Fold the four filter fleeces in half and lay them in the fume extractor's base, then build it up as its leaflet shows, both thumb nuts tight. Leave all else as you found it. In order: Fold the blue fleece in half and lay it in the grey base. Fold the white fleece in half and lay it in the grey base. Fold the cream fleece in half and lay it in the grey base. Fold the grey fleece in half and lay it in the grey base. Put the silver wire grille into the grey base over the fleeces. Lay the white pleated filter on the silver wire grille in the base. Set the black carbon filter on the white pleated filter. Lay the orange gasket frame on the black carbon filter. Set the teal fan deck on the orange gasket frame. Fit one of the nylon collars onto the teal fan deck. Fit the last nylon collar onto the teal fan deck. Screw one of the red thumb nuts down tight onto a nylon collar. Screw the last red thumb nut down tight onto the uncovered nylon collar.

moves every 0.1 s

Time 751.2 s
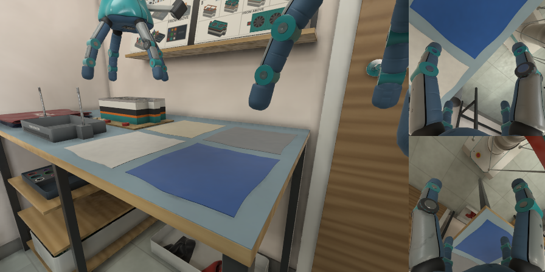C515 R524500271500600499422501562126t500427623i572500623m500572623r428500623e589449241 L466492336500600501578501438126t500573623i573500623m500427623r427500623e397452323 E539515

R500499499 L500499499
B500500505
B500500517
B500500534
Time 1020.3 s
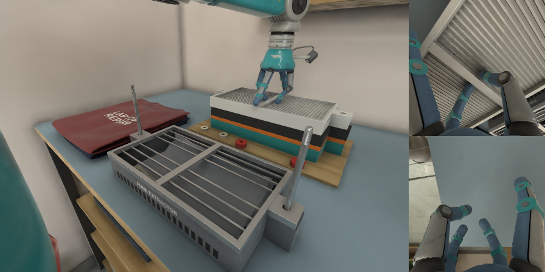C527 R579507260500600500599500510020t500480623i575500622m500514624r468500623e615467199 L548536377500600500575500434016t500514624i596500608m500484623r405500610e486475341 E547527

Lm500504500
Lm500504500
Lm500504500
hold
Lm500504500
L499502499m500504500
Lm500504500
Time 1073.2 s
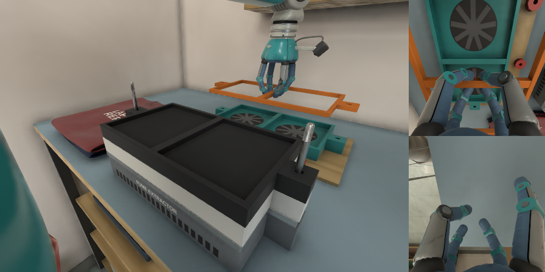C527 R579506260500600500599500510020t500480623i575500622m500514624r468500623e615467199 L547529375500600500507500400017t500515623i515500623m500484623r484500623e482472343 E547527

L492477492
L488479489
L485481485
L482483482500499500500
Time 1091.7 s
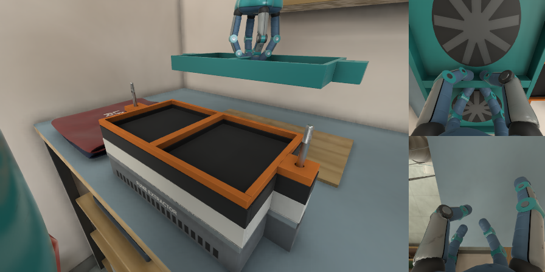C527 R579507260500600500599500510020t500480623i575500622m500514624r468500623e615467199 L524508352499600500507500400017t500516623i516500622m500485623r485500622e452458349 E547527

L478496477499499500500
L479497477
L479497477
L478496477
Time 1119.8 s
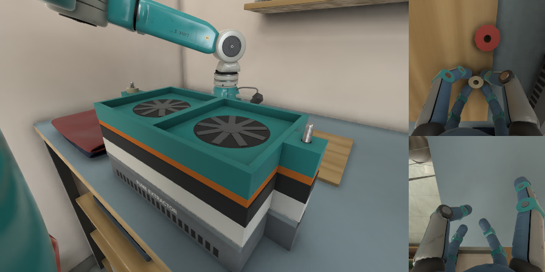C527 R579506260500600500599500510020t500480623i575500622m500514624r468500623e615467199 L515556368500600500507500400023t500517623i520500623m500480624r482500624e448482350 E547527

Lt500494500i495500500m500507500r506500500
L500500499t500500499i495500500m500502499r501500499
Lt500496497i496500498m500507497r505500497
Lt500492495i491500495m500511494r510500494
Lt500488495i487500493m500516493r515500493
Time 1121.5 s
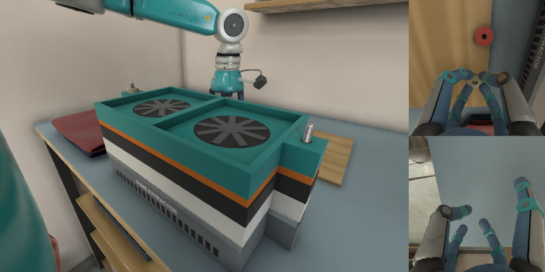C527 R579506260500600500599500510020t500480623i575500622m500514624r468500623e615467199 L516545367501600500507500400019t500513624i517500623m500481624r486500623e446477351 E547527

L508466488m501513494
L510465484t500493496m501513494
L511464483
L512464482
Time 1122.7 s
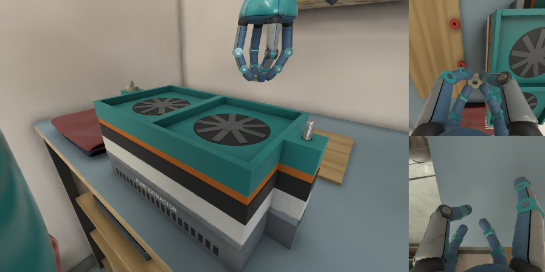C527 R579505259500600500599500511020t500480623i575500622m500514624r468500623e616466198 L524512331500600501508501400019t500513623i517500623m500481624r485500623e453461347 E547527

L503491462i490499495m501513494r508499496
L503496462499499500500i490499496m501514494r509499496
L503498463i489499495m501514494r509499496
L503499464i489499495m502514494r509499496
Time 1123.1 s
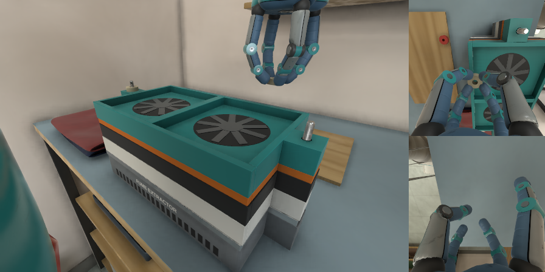C527 R579505259500600500599500511020t500480623i575500622m500514624r468500623e616466198 L525511317500600500509500400019t500513623i517500623m500481624r486500623e459460346 E547527

L503499463i489499495m502514494r509499496
L503499463i489499495m502514494r509499496
L503499465i489499495m502514494r509499496
L502500470i489499494m502514493r509499496
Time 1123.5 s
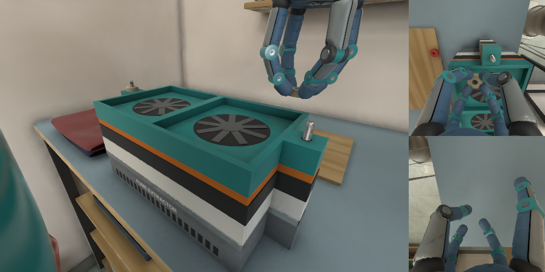C527 R579506259500600500599500511020t500480623i575500622m500514624r468500623e616466198 L527511300500600500509500400019t500513623i517500623m500481624r486500623e469460344 E547527

L501501475i489499494m502514493r509499496
L499503481i489499495m502514493r509499496
L498503487i489499495m502514494r509499496
L498503492i489499495m502514494r509499496
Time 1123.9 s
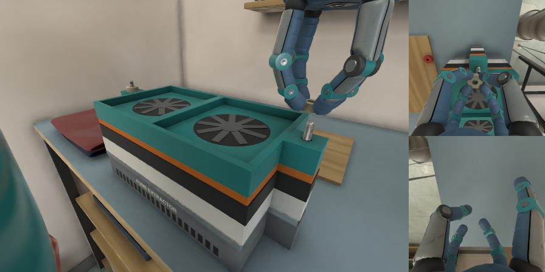C527 R579506259500600500599500511020t500480623i575500622m500514624r468500623e616466198 L527513294500600500509500400019t500514623i517500623m500481624r486500623e474460343 E547527

L499502494i489499495m502514494r509499496
Li489499495m502514494r509499496
L499499498i489499495m502514493r509499496
Li489499495m502514493r509499496
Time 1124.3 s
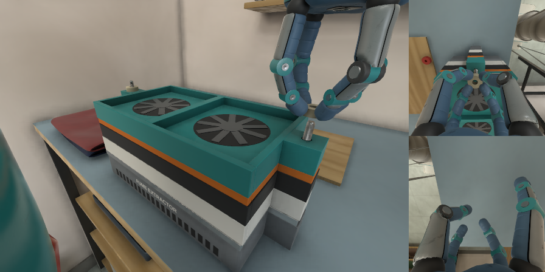C527 R579506259500600500599500511020t500480623i575500622m500514624r468500623e616466198 L527514292500600500509500400019t500514623i517500623m500481624r486500623e475460342 E547527

Li489499495m502515493r509499496
Li489499495m502514494r509499496
L499500499i488499495m502514494r508499496
L499502499i488499495m502514494r508499496
L499502499i488499495m502515493r508499496
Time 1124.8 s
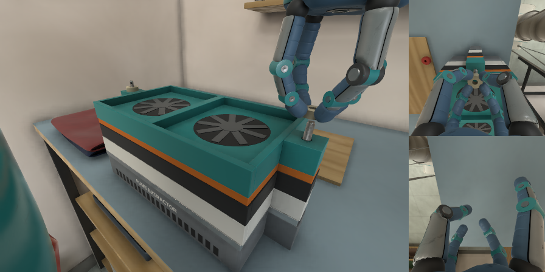C527 R579506259500600500599500511020t500480623i575500622m500514624r468500623e616466198 L527514292500600500509500400019t500514623i517500623m500481624r486500623e475461342 E547527

L499502499i488499494m502515493r509499496
L499501499i488499494m502515493r509499496
L499501499t500492496i488499494m502515493r509499496
L499501499i488499494m502515493r509499496
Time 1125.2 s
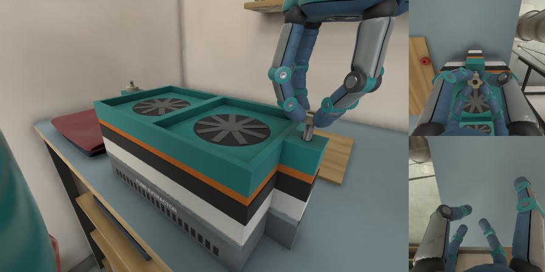C527 R579506259500600500599500511020t500480623i575500622m500514624r468500623e616466198 L527515292500600500509500400019t500513623i516500623m500481624r485500623e475461343 E547527

L499501500i488499494m502515493r510499496
L499499499t500491496i486499493m502517492r511498495
Li487499494m502517492r512498495
Li487498494m502517492r512498494
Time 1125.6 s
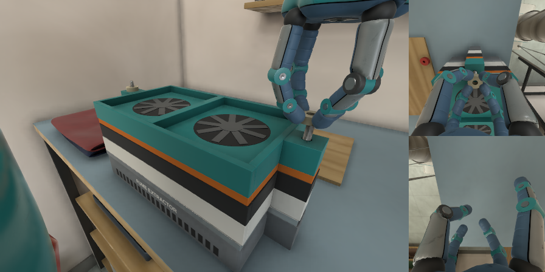C527 R579506259500600500599500511020t500480623i575500622m500514624r468500623e616466198 L527516292500600500509500400018t500513623i516500622m500481624r485500623e475462343 E547527

L500499500i487498494m502517492r512498494
Li487498494m502517492r511498494
Li487498494m502517492r511498495
Li487498494m502517492r511498495
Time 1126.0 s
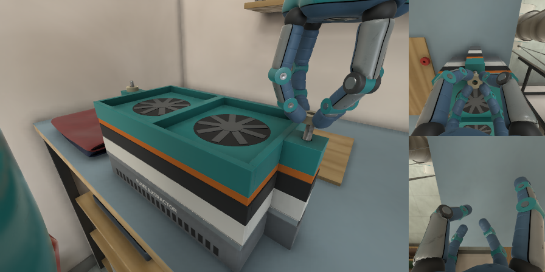C527 R579506259500600500599500511020t500480623i575500622m500514624r468500623e616466198 L527515292500600500509500400018t500513623i516500623m500481624r486500623e475462343 E547527

L500499500i487498494m502517492r511498495
L501498500i487498494m502517492r511498495
Li486498494m502517492r511498495
L500500499i486498493m502517492r511498495
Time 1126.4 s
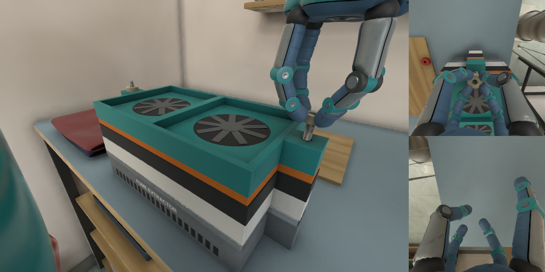C527 R579506259500600500599500511020t500480623i575500622m500514624r468500623e616466198 L527515292500600500509500400018t500513623i516500623m500481624r486500623e476461342 E547527

L499501499i487498493m502517491r509498495
L499502500i487498493m502516492r509498496
L500499499t500497498i500500501m500508497r508500496
L500499499t500499499m500505498r506500497
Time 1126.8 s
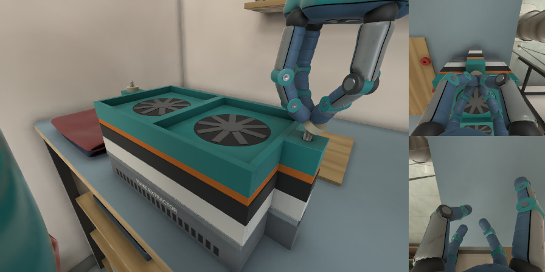C527 R579506259500600500599500511020t500480623i575500622m500514624r468500623e616466198 L527516292500600500509500400006t500507621i507500618m500488621r489500622e476462342 E547527

Li502500501
Lt500499500
hold
hold
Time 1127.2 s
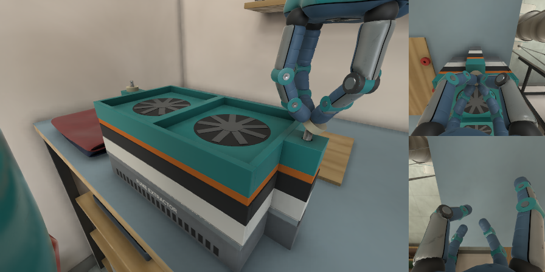C527 R579506259500600500599500511020t500480623i575500622m500514624r468500623e616466198 L527516292500600500509500400007t500508621i508500619m500487622r489500622e476462342 E547527

Lm500505498
Lt500504501i505500502m500500499r500500499
Lt500514502i513500503m500491501r490500501
L500499499t500516502i518500504m500485502r484500501
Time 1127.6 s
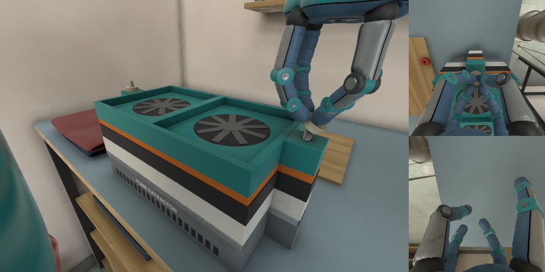C527 R579506259500600500599500511020t500480623i575500622m500514624r468500623e616466198 L527516292500600500509500400012t500512622i512500621m500486621r487500622e476462342 E547527

Lt500517501i516500502m500485501r484500501
Li510500501m500490501r489500501
hold
Lt500502500r498500500
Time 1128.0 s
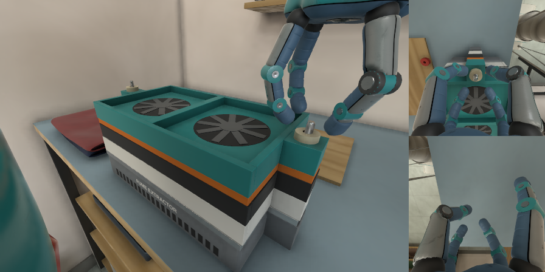C527 R579506259500600500599500511020t500480623i575500622m500514624r468500623e616466198 L527516292500600500509500400041t500527623i527500623m500472623r473500623e476462342 E547527

hold
L499498500
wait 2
L499497499
hold
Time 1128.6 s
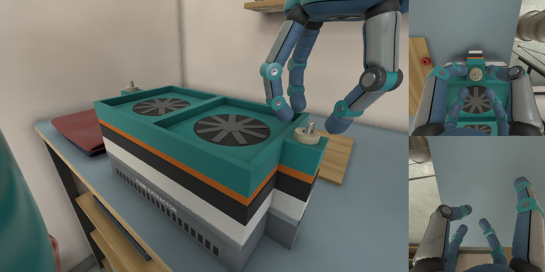C527 R579506259500600500599500511020t500480623i575500622m500514624r468500623e616466198 L527515292500600500508500400043t500529623i528500623m500472623r472500623e476461342 E547527

hold
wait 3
L500496500t500502500i503500500m500498500r498500500
L501494502501499500500
L505494508501493500500m500498500r498500500
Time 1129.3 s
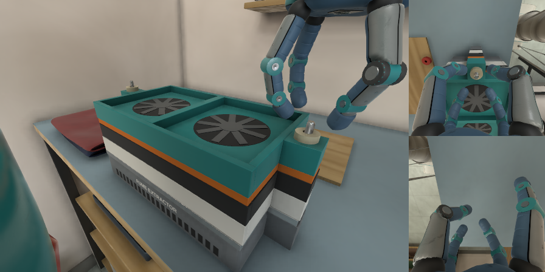C527 R579506259500600500599500511020t500480623i575500622m500514624r468500623e616466198 L527514292500600500509500400045t500529623i529500623m500471623r471500623e476461342 E547527

L508495514500487500500
L511496519500484500500
L512497521500483500500
L512498521500483500500
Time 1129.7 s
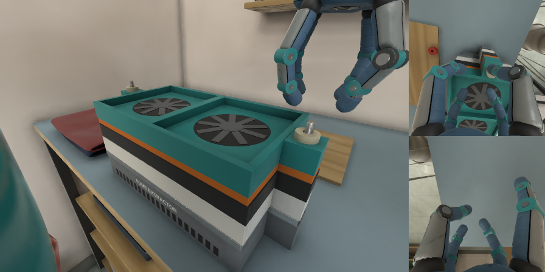C527 R579506259500600500599500511020t500480623i575500622m500514624r468500623e616466198 L532513300500600500531500405047t500530623i531500623m500470623r470500623e474460343 E547527

L512498521500483500500
L512499521501482500500
L512499521501482500500
L513501520500483500500
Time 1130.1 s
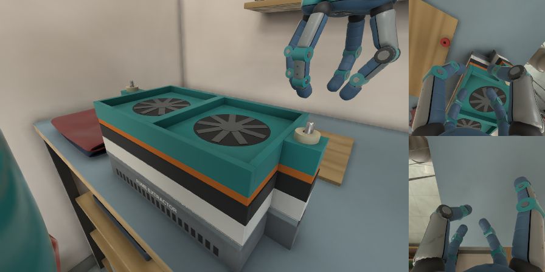C527 R579506259500600500599500511020t500480623i575500622m500514624r468500623e616466198 L538513309500600500554500416047t500530623i531500623m500470623r469500623e474461343 E547527

L513503520500483500500
L512505521501483500500
L512505521501483500500
L512506520500482500500
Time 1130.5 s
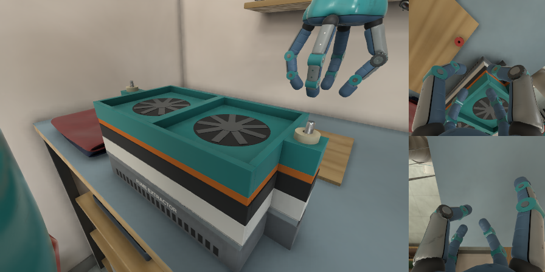C527 R579506259500600500599500511020t500480623i575500622m500514624r468500623e616466198 L543515319499600500574501433047t500530623i531500623m500470623r469500623e475462343 E547527

L512506520500482500500
L512507519501483500500
L511509517501483500500
L508515514501483499500
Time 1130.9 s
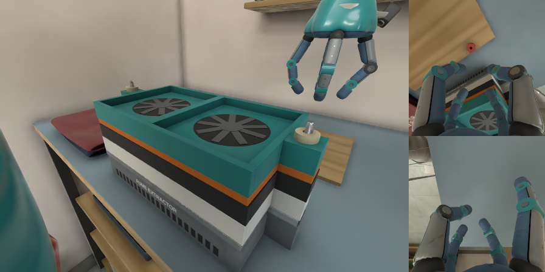C527 R579506259500600500599500511020t500480623i575500622m500514624r468500623e616466198 L548519327499600500589501455047t500530623i531500623m500470623r469500623e478464342 E547527

L505521510500483499500
L503525506500483500500
L502527503501483500500
L500529502501482500500
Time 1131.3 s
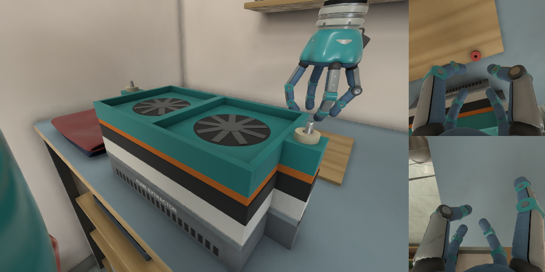C527 R579506259500600500599500511020t500480623i575500622m500514624r468500623e616466198 L550530331499600500598501479047t500530623i531500623m500470623r469500623e480470342 E547527

L500530502500483500500
L500530502500485500500
L500529501500487500500
L500526500500491499500
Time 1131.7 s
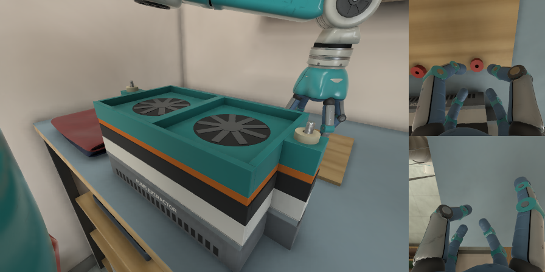C527 R579506259500600500599500511020t500480623i575500622m500514624r468500623e616466198 L551543331499600500600501502047t500530623i531500623m500470623r469500623e481477341 E547527

L499523500500495499500
L499516499
L499509499501499500500
L499503499
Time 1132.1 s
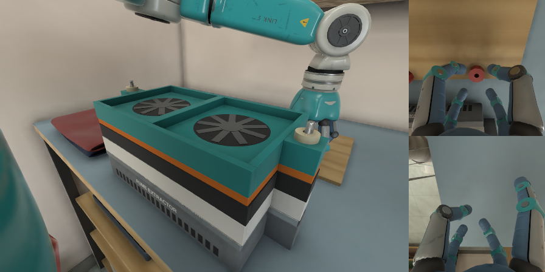C527 R579506259500600500599500511020t500480623i575500622m500514624r468500623e616466198 L551551332500600500600500507047t500530623i531500623m500470623r469500623e481481340 E547527

L499500499500500500500
hold
hold
L500500500
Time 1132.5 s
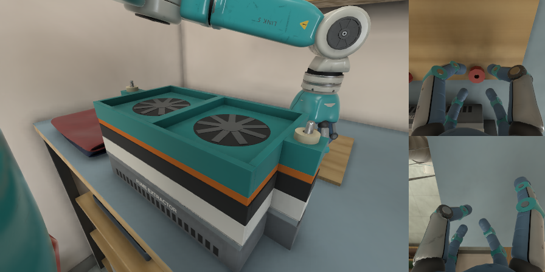C527 R579506259500600500599500511020t500480623i575500622m500514624r468500623e616466198 L551551332500600500600500507047t500530623i531500623m500470623r469500623e481482340 E547527

L500502500
L500503500
L501504500
L501504500
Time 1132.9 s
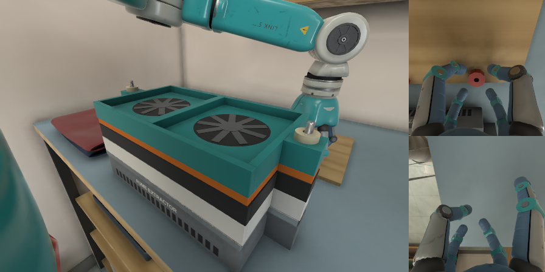C527 R579506259500600500599500511020t500480623i575500622m500514624r468500623e616466198 L551554332499600500600501507047t500530623i531500623m500470623r469500623e482483340 E547527

L500504500
L499503499
L499502499
L500501499
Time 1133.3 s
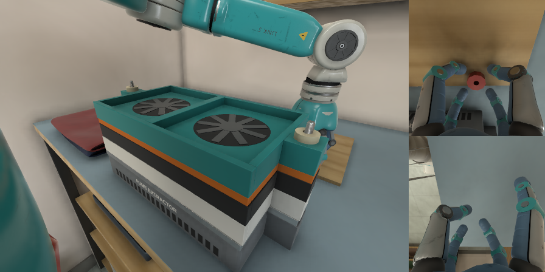C527 R579506259500600500599500511020t500480623i575500622m500514624r468500623e616466198 L551555332500600500600500507047t500530623i531500623m500470623r469500623e482484340 E547527

Le503498499
hold
hold
hold
Lt500495500i496500500m500505500r505500500
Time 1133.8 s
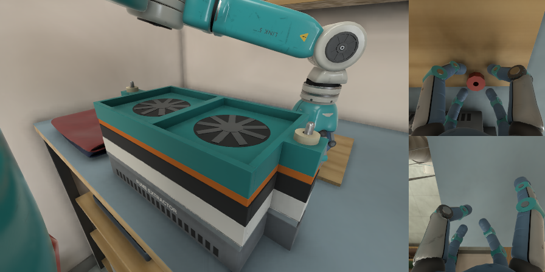C527 R579506260500600500599500510020t500480623i575500622m500514624r468500623e615467199 L553556333499600500600501506047t500530623i531500623m500470623r469500623e484484342 E547527

hold
Li496500500m500505500
Lt500495500i496500500m500505500r505500500
Lt500495500i496500500m500505500r505500500
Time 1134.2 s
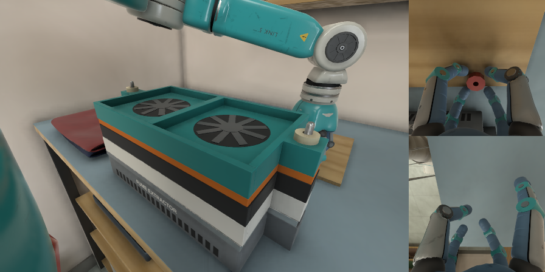C527 R579506260500600500599500510020t500480623i575500622m500514624r468500623e615467199 L553556333499600500600501506035t500524623i526500623m500475623r475500623e484484342 E547527

Li496500500m500505500r505500500
Lt500495500i496500500m500505500r505500500
Lt500495500i496500500m500505500r505500500
Li496500500m500505500r505500500
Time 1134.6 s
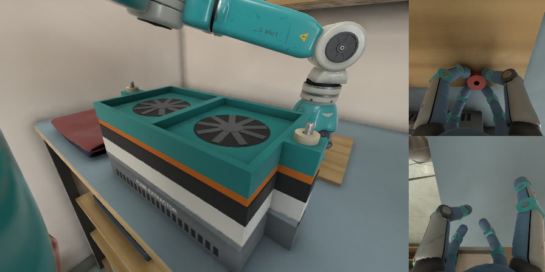C527 R579506260500600500599500510020t500480623i575500622m500514624r468500623e615467199 L553556333499600500600501506027t500520623i522500623m500479624r480500623e484484342 E547527

Lt500501500i495500500m500501500r505500500
Li495500500r500500499
Lt500497499i499500500m500504499r503500499
Lt500492497i493500496m500511495r510500495
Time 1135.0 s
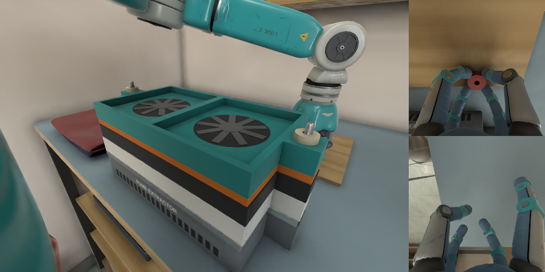C527 R579506260500600500599500510020t500480623i575500622m500514624r468500623e615467199 L553556333499600500600501506026t500519623i520500624m500480624r480500624e484484342 E547527

Lt500488495i487500493m500517492r516500492
Li486500493m500517492r516500492
Lt500491496i489500495m500513494r513500494
Lr512500495
hold
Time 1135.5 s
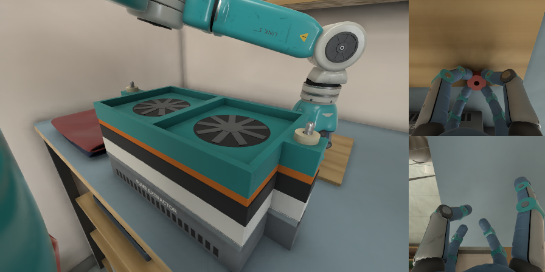C527 R579506260500600500599500510020t500480623i575500622m500514624r468500623e615467199 L553556333499600500600501506023t500518623i519500622m500481623r482500623e484484342 E547527

Li490500496
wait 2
L499496500
L499493500
L500488500500499500500
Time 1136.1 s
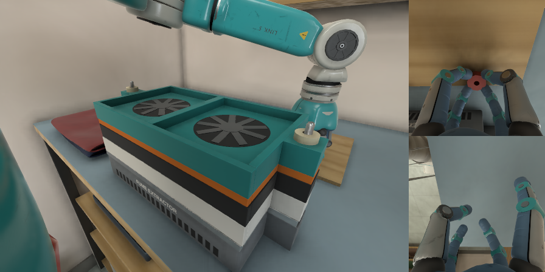C527 R579506260500600500599500510020t500480623i575500622m500514624r468500623e615467199 L552555333500600500600500506023t500518623i519500622m500481623r482500623e483483342 E547527

L500483499500497500500
L499477499500493500500
L499473499500489500500
L499471498500486500500
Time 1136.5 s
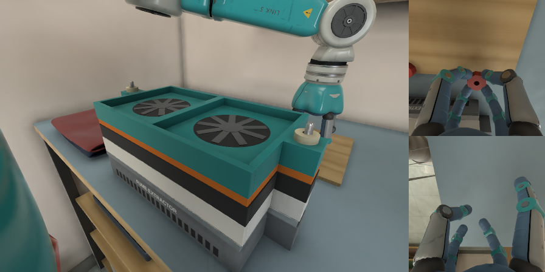C527 R579506260500600500599500510020t500480623i575500622m500514624r468500623e615467199 L552548333500600500599500514023t500518623i519500622m500481623r482500623e482478343 E547527

L499470497500484500500
L498469496500483500500
L498469495500482500500
L498470494500482501500
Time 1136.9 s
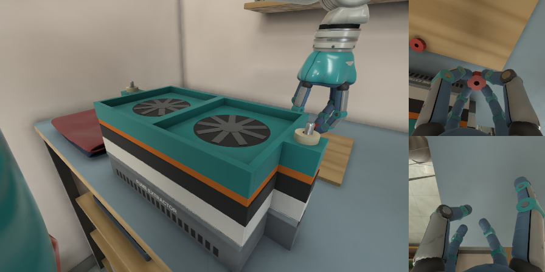C527 R579506260500600500599500510020t500480623i575500622m500514624r468500623e615467199 L552534332500600500592500540023t500518623i519500622m500481623r482500623e481472344 E547527

L499469494500482501500
L498470494500482500500
L496471492500482500500
L493475489500482500500
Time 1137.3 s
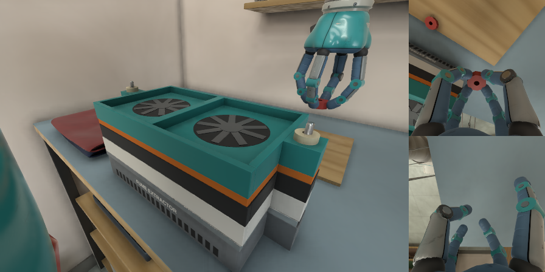C527 R579506260500600500599500510020t500480623i575500622m500514624r468500623e615467199 L551522329499600500577500564023t500518623i519500622m500481623r482500623e480465344 E547527

L490479484500483500500
L487482480500483500500
L485484478500482500500
L485486477500482500500
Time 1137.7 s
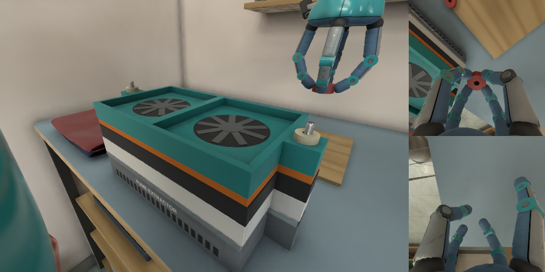C527 R579506260500600500599500510020t500480623i575500622m500514624r468500623e615467199 L546514321500600500558500581023t500518623i519500622m500481623r482500623e477461344 E547527

L485488477500482501500
L485491477500482501500m501513494
L485495476500482500500i491499496m501513494
L485497476500482500500i491499496m501513494e497491499
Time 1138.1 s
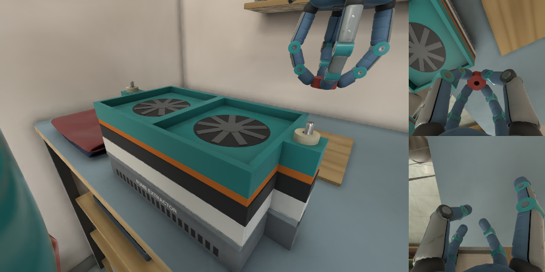C527 R579506260500600500599500510020t500480623i575500622m500514624r468500623e615467199 L540511312500600500535500594023t500518623i519500622m500481623r482500623e476457344 E547527

L484498477500482500500i491499496m501513494
L484498477500482500500i491499496m501513494
L485499477499482500500i491499496m501513494
L486500479499484501500i491499496m502513494
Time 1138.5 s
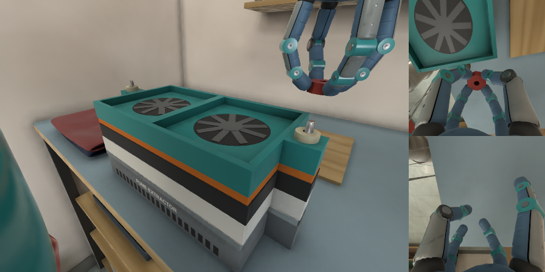C527 R579505259500600500599500511020t500480623i575500622m500514624r468500623e616466198 L532510300500600500507500600023t500518623i519500622m500481623r482500623e473454342 E547527

L488501481500487501500i491499496m502513494r513499494
L491502485500491500500i491499497m502513495r513499495
L493503490500495500500i491499497m502513495r513499495
L494503493500497500500i491499497m502513495r513499495
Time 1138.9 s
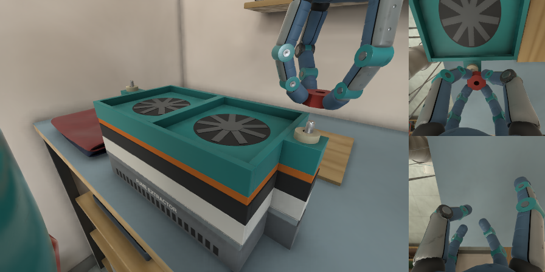C527 R579505259500600500599500511020t500480623i575500622m500514624r468500623e616466198 L529511294500600500494500600023t500518623i519500623m500481623r482500623e474453341 E547527

L496502495500498500500i490499496m502514494r513499494
Li490499496m502514494r513499494
L499499499i490499496m502514494r513499494
Li490499496m502514494r513499494
Li490499496m502514494r513499494
Li490499496m502514494r512499494
L499501499i490499496m502514494r512499494
